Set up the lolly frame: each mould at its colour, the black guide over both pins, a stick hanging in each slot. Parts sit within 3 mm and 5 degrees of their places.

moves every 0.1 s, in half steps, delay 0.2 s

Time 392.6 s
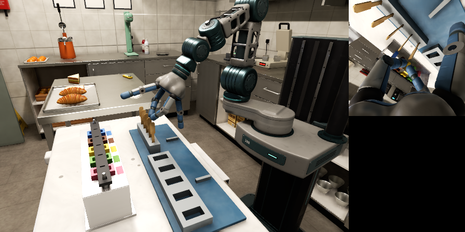C524 R480574410446581478538500407010t500485657i623500639m500514656r377500639e568488460

R500520500
R502528500
R500530498
R500524500
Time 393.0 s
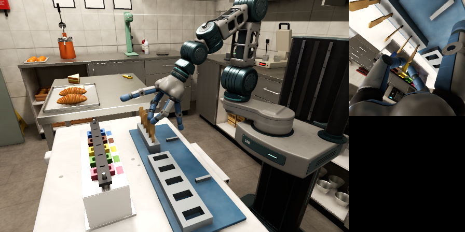C524 R479579410446581476541500409012t500484657i624500638m500516658r376500638e566488459

R500516500
R500506500
hold
hold
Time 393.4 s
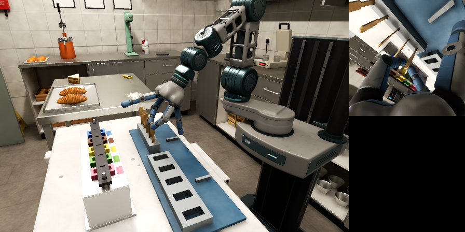C524 R479581410446581476541500409012t500484657i624500638m500516658r376500638e564488458

Rt500505500m500495500
hold
R500500500t500505500m500494500
Rt500505500m500494500
R500498500t500505500m500494500
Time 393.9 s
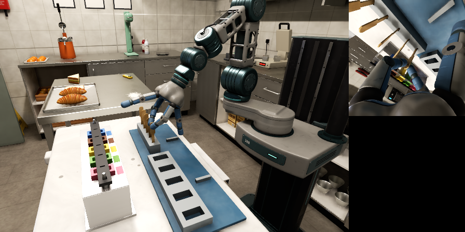C524 R479581410446581476541500409003t500489657i624500638m500511658r376500638e564488458

R500482500t500502499m500496498r500500501
R500462500t500505496i498500502m500491494r503500503
R498446498t500509494i494500505m500485490r507500506
R494442488t500509494i493500506
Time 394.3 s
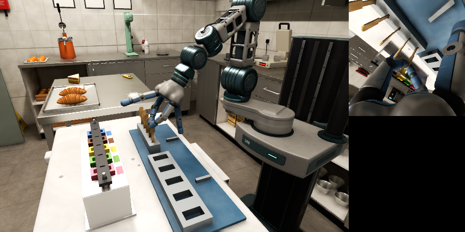C524 R479578410446581476541500409000t500491658i624500639m500509658r376500638e566488459

R482446460t500509495i493500506m500485491r507500505
R471452432i493500505r507500505
R465458414i493500505r507500505
R463462410i493500505r507500505
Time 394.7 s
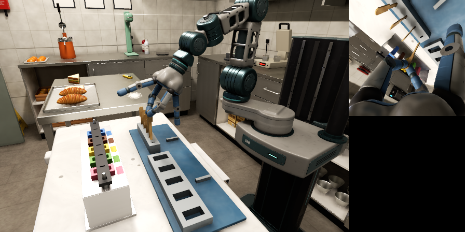C524 R475565400447581476541500409000t500492657i614500646m500508657r386500646e565488457

R465464408i493500505r507500505
R465466408502502500500i493500505r507500504
R465468406i495500503r507500504e447508433
R463470406i499500500r508500504
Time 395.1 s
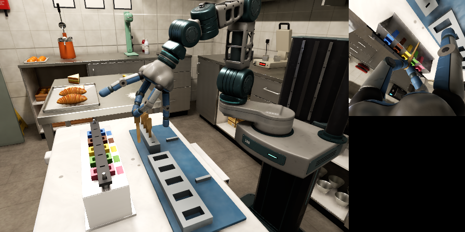C524 R469559383447582477540500408000t500492657i607500651m500508657r393500651e555488445

R463472408i502500499r507500504
R461472406i499500500
R463476406
R467480416
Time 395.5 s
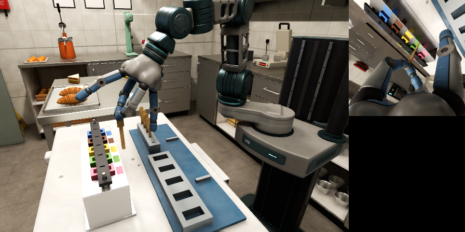C524 R461553363447582477540500408000t500492657i606500652m500508657r401500655e544491429

R475492434i496500502r501500500
R482502456i495500502
R490504480
R498506494i496500502
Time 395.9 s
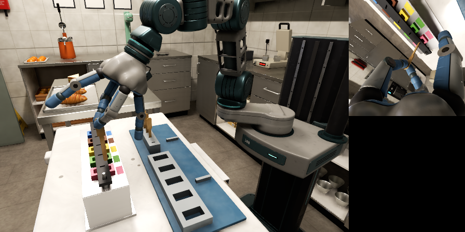C524 R455551348447582477540501408000t500492657i600500654m500508657r403500656e538494416

hold
hold
hold
R498502500
